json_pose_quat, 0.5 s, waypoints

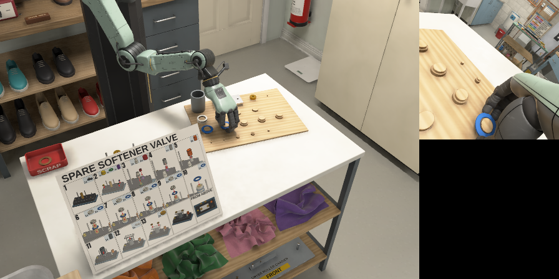R 305 592 27, 0 0 -100, 70 71 0, 39, tips 20 27 149, 31 85 150, 8 85 150, -13 48 79. Base. Camera 1536 791 1042, -73 -16 -66, -20 98 -1
{"arm": {"position": [0.305, 0.592, 0.027], "rotation": [0.001, 0.380, 0.925, -0.001], "gripper": 0.039, "thumb": [0.020, 0.027, 0.149], "index": [0.031, 0.085, 0.150], "middle": [0.008, 0.085, 0.150], "ring": [-0.013, 0.048, 0.079]}, "base": [0.000, 0.000, 0.000]}

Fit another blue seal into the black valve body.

{"arm": {"position": [0.312, 0.584, 0.052], "rotation": [-0.001, 0.379, 0.925, 0.001], "gripper": 0.020, "thumb": [0.022, 0.053, 0.142], "index": [0.030, 0.073, 0.147], "middle": [0.008, 0.073, 0.146], "ring": [-0.013, 0.048, 0.073]}}
